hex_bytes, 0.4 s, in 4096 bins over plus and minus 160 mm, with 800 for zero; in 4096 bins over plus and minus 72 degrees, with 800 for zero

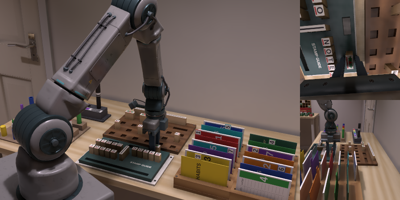R 21 684 1116, 0 100 0, 39 0 92, 26. Base. Camera 1532, 0 41 91, 100 -1 0

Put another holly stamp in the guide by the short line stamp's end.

95E9726DE800800800B80800800800
